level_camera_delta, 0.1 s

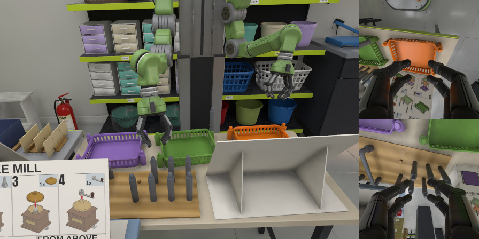R -91 441 633, 8 94 -32, 97 0 24, 34, tips 18 -25 147, 18 25 146, -18 25 146, -18 -25 146. L 411 419 924, -17 94 -30, 98 19 5, 34, tips 18 25 147, 18 -25 147, -18 -25 147, -18 25 147. Base. Camera 613, -1 50 87, 100 3 0

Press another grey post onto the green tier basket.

R488514486499503500501t500500500i500500500m500500500r500500500 L500500500500500500501t500501500i500500500m500500500r500500500 B500500500
